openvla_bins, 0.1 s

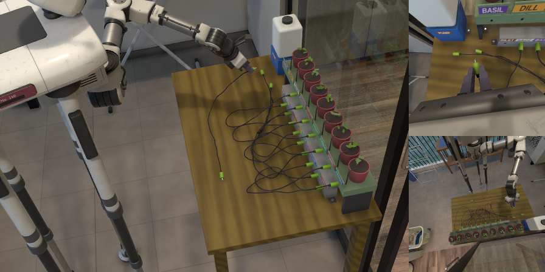R 173 -261 1904, 59 36 72, 41 63 -66, 11. Base. Camera 1335, -10 -69 -72

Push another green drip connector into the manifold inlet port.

143 141 126 129 135 136 1 128 128 128
